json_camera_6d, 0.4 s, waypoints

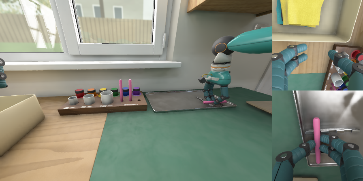R 370 47 433, 17 91 39, -13 -37 92, 7, tips 0 -13 146, 12 12 146, -12 11 147. L -329 -4 196, -3 85 53, -20 -52 83, 42, tips 0 30 145, 12 -29 147, -12 -29 147. Base. Head -12 22. Camera 233, 0 -93 -37
{"right": {"position": [0.370, 0.047, 0.433], "rotation": [-0.977, 0.206, -0.054, -0.129, -0.372, 0.919], "gripper": 0.007, "thumb": [0.000, -0.013, 0.146], "index": [0.012, 0.012, 0.146], "middle": [-0.012, 0.011, 0.147]}, "left": {"position": [-0.329, -0.004, 0.196], "rotation": [-0.979, 0.084, -0.187, -0.203, -0.523, 0.828], "gripper": 0.042, "thumb": [0.000, 0.030, 0.145], "index": [0.012, -0.029, 0.147], "middle": [-0.012, -0.029, 0.147]}, "base": [0.000, 0.000, 0.000], "head": [-0.209, 0.383]}

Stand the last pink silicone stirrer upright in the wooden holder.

{"right": {"position": [0.370, 0.032, 0.427], "rotation": [-0.977, 0.206, -0.056, -0.131, -0.372, 0.919], "gripper": 0.000, "thumb": [0.000, -0.005, 0.143], "index": [0.012, 0.007, 0.144], "middle": [-0.012, 0.005, 0.145]}, "left": {"position": [-0.329, -0.004, 0.196], "rotation": [-0.979, 0.084, -0.187, -0.203, -0.524, 0.828], "gripper": 0.042, "thumb": [0.000, 0.030, 0.145], "index": [0.012, -0.030, 0.147], "middle": [-0.012, -0.029, 0.147]}, "base": [0.000, 0.000, 0.000], "head": [-0.209, 0.385]}
